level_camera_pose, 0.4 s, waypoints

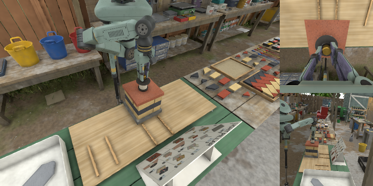R 25 421 558, 0 100 1, -86 1 -51, 24. Base. Camera 715, 1 70 71, 100 -1 0
R506605390500600501414501449024 B500500500

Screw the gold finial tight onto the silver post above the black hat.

R506605390500600500409500542000
